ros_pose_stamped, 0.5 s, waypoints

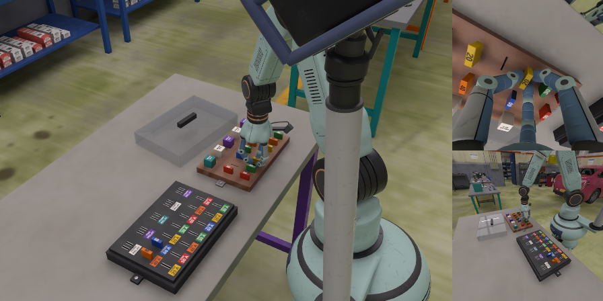R 293 -188 38, -1 1 -100, 0 100 1, 12, tips 0 -15 147, 12 7 147, -12 8 147. Base. Camera -170 766 904, 40 -68 -62, -86 -51 0
pose: {position: {x: 0.2926, y: -0.1884, z: 0.0377}, orientation: {x: 0.001, y: -1.000, z: -0.004, w: 0.006}}
gripper: {position: 0.0125}
thumb: {thumb_x: 0.0000, thumb_y: -0.0149, thumb_z: 0.1472}
index: {index_x: 0.0117, index_y: 0.0071, index_z: 0.1472}
middle: {middle_x: -0.0118, middle_y: 0.0077, middle_z: 0.1469}
base: {forward: 0.0000, left: 0.0000, turn_left: 0.000}

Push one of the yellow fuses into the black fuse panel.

pose: {position: {x: 0.2926, y: -0.1884, z: 0.0375}, orientation: {x: 0.001, y: -1.000, z: -0.004, w: 0.006}}
gripper: {position: 0.0076}
thumb: {thumb_x: 0.0000, thumb_y: -0.0167, thumb_z: 0.1466}
index: {index_x: 0.0115, index_y: 0.0060, index_z: 0.1463}
middle: {middle_x: -0.0049, middle_y: 0.0024, middle_z: 0.1472}
base: {forward: -0.0002, left: 0.0001, turn_left: 0.000}
